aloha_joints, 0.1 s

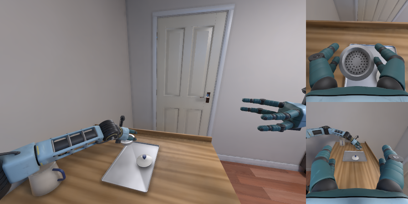R joints 55 47 8 77 -60 97 -136, 498 -325 361, 29 95 -7, 95 -28 11, 112, tips 19 -66 131, 19 66 131, -19 66 131, -19 -66 131. L joints 96 41 -96 84 -121 48 -40, 709 178 118, 77 -12 -63, -15 -99 0, 81, tips 19 48 131, 19 -49 131, -19 -52 130, -19 50 130. Torso joints 635. Base. Head 2 17. Camera 148 2 501, 96 4 -29, 4 -100 0
[1.680, 0.711, -1.681, 1.473, -2.118, 0.846, -0.707, 0.73, 0.019, 0.048, 0.131, 0.019, -0.049, 0.131, -0.019, -0.052, 0.130, -0.019, 0.050, 0.130, 0.968, 0.818, 0.137, 1.351, -1.052, 1.692, -2.379, 1.00, 0.019, -0.066, 0.131, 0.019, 0.066, 0.131, -0.019, 0.066, 0.131, -0.019, -0.066, 0.131, 0.635, 0.000, 0.000, 0.000, 0.038, 0.292]

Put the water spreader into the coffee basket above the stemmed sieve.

[1.731, 0.808, -1.664, 1.580, -2.099, 0.916, -0.698, 0.72, 0.019, 0.048, 0.131, 0.019, -0.049, 0.131, -0.019, -0.036, 0.132, -0.019, 0.034, 0.131, 0.966, 0.818, 0.139, 1.356, -1.051, 1.691, -2.376, 1.00, 0.019, -0.066, 0.131, 0.019, 0.066, 0.131, -0.019, 0.066, 0.131, -0.019, -0.066, 0.131, 0.635, 0.000, 0.000, 0.000, 0.038, 0.292]
